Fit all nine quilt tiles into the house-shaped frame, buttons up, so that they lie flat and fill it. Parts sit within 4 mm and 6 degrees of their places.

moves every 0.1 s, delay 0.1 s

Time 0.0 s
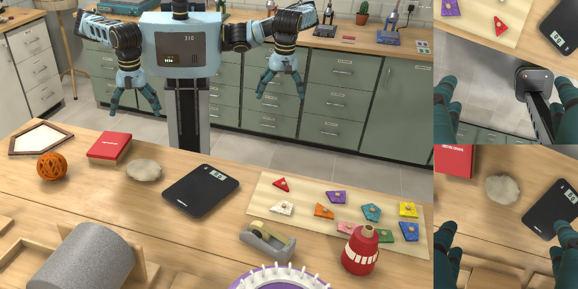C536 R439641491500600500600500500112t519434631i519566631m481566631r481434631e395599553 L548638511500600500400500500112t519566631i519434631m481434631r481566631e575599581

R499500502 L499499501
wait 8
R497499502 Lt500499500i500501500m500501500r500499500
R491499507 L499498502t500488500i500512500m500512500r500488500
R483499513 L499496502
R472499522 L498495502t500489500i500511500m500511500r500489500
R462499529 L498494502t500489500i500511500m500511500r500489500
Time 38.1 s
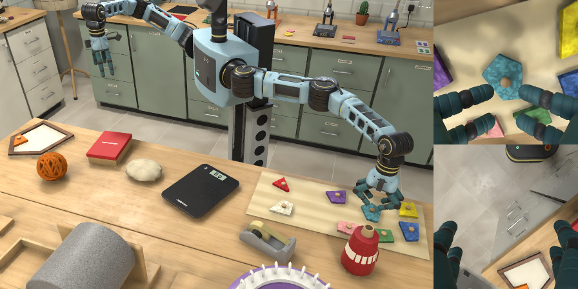C536 R383659607500600500545500411112t519434631i519566631m481566631r481434631e412617676 L617702451497600496584500445023t519520609i519481609m481481609r481519609e586645522

hold
L499502499
L497505496
L496509495
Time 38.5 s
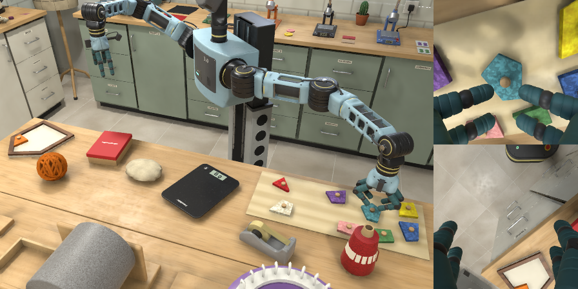C536 R383659607500600500545500411112t519434631i519566631m481566631r481434631e412617676 L617703450497600496584500445023t519520609i519481609m481481609r481519609e586645521

L496513495
L497517497
L499519499
L500517501
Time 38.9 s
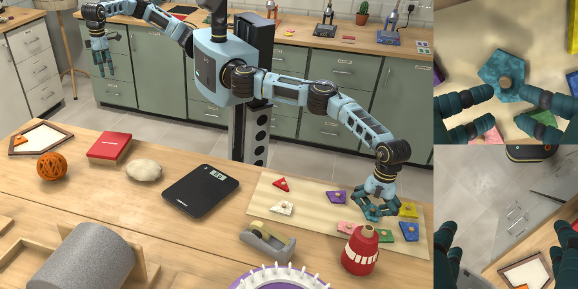C536 R383659607500600500545500411112t519434631i519566631m481566631r481434631e412617676 L616708449497600496584500445023t519520609i519481609m481481609r481519609e585648520

L500513501
L500507501
hold
Lt500500501
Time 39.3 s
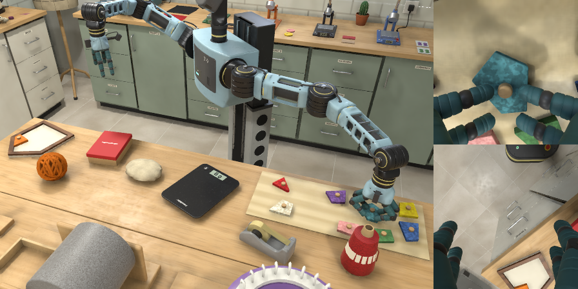C536 R383659607500600500545500411112t519434631i519566631m481566631r481434631e412617676 L616711449497600496584500445023t519520608i519481608m481481609r481519609e585649519

Li500499501
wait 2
Lt500496501i500504501m500505500r500495500
hold
Lt500496500m500505500r500495500
Lt500495500i500505500m500505500r500495500
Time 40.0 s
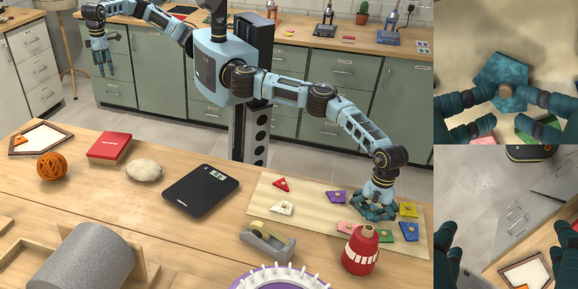C536 R383659607500600500545500411112t519434631i519566631m481566631r481434631e412617676 L616711449498600496584500445016t519516609i519484609m481485609r481515609e585649519

Lm500505500r500495500
Lt500496500i500504500m500505500r500495500
Lt500501501i500499501m500505500r500495500
Lm500505500r500495500
